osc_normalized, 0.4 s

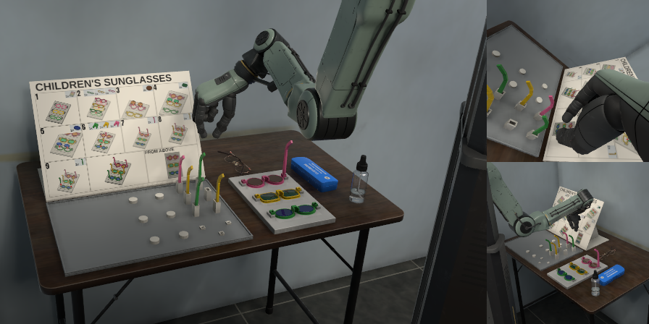R 496 -339 170, 14 -7 -99, 82 56 8, 3, tips 19 40 148, 21 72 150, 8 52 89, -13 48 80. Base. Camera 8 897 722, 27 -86 -43, -94 -33 6

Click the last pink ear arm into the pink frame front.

[0.327, 0.266, -0.161, 0.014, 0.042, 0.001, 0.96, 0.000, 0.000, 0.000, 0.000, 0.000, 0.000, 0.000, 0.000, 0.000, 0.000, 0.000, 0.000, 0.000, 0.000, 0.000]
